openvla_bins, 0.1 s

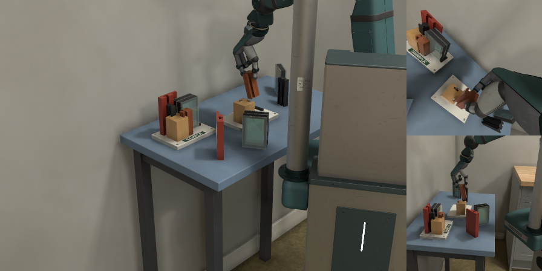R 143 -183 1774, 25 94 24, -64 -3 77, 10, tips 15 29 124, 16 63 125, 6 44 63. Base. Camera 781, -2 -90 -44

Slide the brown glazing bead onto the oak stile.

128 129 129 129 128 128 0 128 128 128 128 128 128 128 128 128 128 128 128
